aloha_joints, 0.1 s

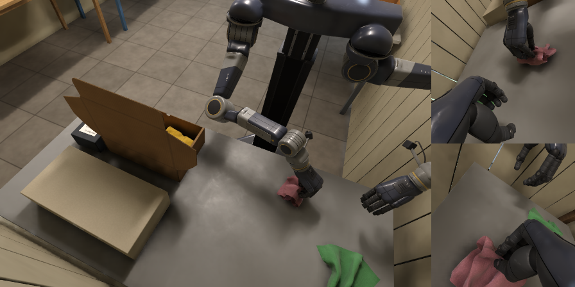R joints -9 54 -65 73 52 -62 -7, 417 206 833, 0 0 -100, 23 97 0, 0, tips 15 34 124, 21 48 125, 3 48 125, -13 47 122, -28 49 109. L joints 92 88 -98 89 121 -61 -63, 410 407 908, 0 0 -100, -64 76 0, 40, tips 15 -19 124, 21 -74 125, 4 -74 125, -12 -75 122, -28 -77 110. Torso joints 548. Base. Camera 918 31 1642, -55 -21 -81, -40 91 4
[1.612, 1.528, -1.714, 1.560, 2.105, -1.072, -1.106, 0.42, 0.015, -0.019, 0.124, 0.021, -0.074, 0.125, 0.004, -0.074, 0.125, -0.012, -0.075, 0.122, -0.028, -0.077, 0.110, -0.157, 0.937, -1.137, 1.269, 0.905, -1.079, -0.128, 0.00, 0.015, 0.034, 0.124, 0.021, 0.048, 0.125, 0.003, 0.048, 0.125, -0.013, 0.047, 0.122, -0.028, 0.049, 0.109, 0.548, 0.000, 0.000, 0.000]

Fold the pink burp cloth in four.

[1.612, 1.528, -1.714, 1.560, 2.104, -1.071, -1.106, 0.42, 0.015, -0.019, 0.124, 0.021, -0.074, 0.125, 0.004, -0.074, 0.125, -0.012, -0.075, 0.122, -0.028, -0.077, 0.110, -0.152, 0.955, -1.125, 1.297, 0.913, -1.114, -0.113, 0.00, 0.020, 0.070, 0.107, 0.018, 0.027, 0.114, 0.005, 0.038, 0.119, -0.013, 0.047, 0.122, -0.028, 0.049, 0.109, 0.548, 0.000, 0.000, 0.000]
